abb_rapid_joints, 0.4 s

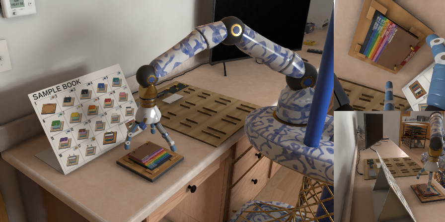R joints -43 52 21 69 -19 62 64, 401 475 845, 0 0 -100, 100 2 0, 142, tips 0 -112 126, 69 40 147, -70 40 147. Torso joints 479. Base. Camera -312 1235 1492, 57 -69 -45, -77 -64 1
MoveAbsJ [-43.2,52.4,20.6,68.6,-18.6,62.0,64.1], vmax, fine, tool0;
g_MoveTo 142.1;
Set_thumb [0.0,-111.5,126.3];
Set_index [69.2,39.9,146.6];
Set_middle [-69.8,39.5,147.1];
Set_torso [479.0];
Set_base [0.0,0.0,0.0];

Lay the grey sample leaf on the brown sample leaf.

MoveAbsJ [-39.6,48.9,20.1,75.5,-18.7,58.4,62.2], vmax, fine, tool0;
Set_thumb [0.0,-111.6,126.6];
Set_index [69.8,39.7,146.8];
Set_middle [-70.1,39.6,147.1];
